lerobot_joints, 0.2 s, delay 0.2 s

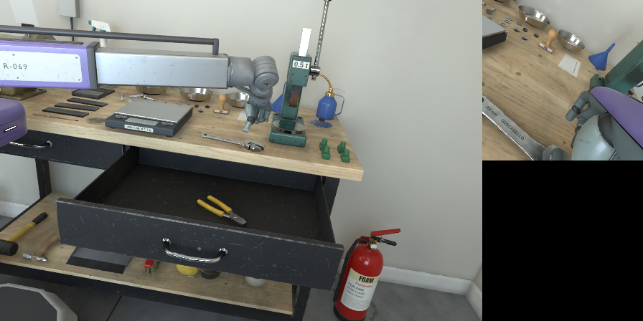R joints -19 92 279 36 -83 -65, 738 365 951, -12 1 -99, 8 100 0, 22, tips 16 19 106, 16 78 105, 6 36 87, -8 31 78, -18 32 70. Torso joints 618. Camera 793 -669 1298, -5 91 -40, 99 11 12
{"j1.pos": -19.2, "j2.pos": 92.4, "j3.pos": 279.3, "j4.pos": 36.5, "j5.pos": -82.9, "j6.pos": -65.5, "grip.pos": 24, "thumb_x.pos": 16.4, "thumb_y.pos": 19.2, "thumb_z.pos": 105.8, "index_x.pos": 16.4, "index_y.pos": 77.5, "index_z.pos": 105.4, "middle_x.pos": 5.9, "middle_y.pos": 35.8, "middle_z.pos": 86.5, "ring_x.pos": -8.3, "ring_y.pos": 31.0, "ring_z.pos": 78.4, "little_x.pos": -18.1, "little_y.pos": 32.2, "little_z.pos": 70.4, "t1.pos": 618.3}

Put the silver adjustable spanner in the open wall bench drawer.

{"j1.pos": -18.5, "j2.pos": 89.3, "j3.pos": 247.3, "j4.pos": 35.8, "j5.pos": -76.7, "j6.pos": -62.0, "grip.pos": 24, "thumb_x.pos": 16.2, "thumb_y.pos": 19.3, "thumb_z.pos": 105.4, "index_x.pos": 16.0, "index_y.pos": 77.3, "index_z.pos": 105.4, "middle_x.pos": 5.8, "middle_y.pos": 36.1, "middle_z.pos": 86.1, "ring_x.pos": -8.3, "ring_y.pos": 30.7, "ring_z.pos": 77.6, "little_x.pos": -17.9, "little_y.pos": 32.4, "little_z.pos": 71.0, "t1.pos": 618.3}
